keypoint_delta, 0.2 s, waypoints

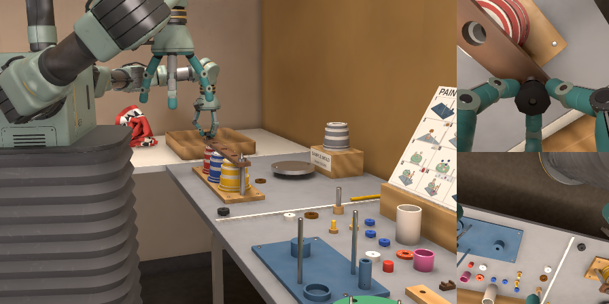R -114 103 1025, 0 100 0, -4 0 100, 142, tips 0 -82 147, 71 41 147, -71 41 147. L -82 321 1850, 0 100 0, -100 0 -8, 30, tips 0 23 147, 19 -12 147, -20 -10 147. Base. Camera 473, 0 21 98, 100 2 0

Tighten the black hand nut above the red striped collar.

R500500500i500500500 L500500500522500522478500476t500488495i484511491m518508492 B500500500
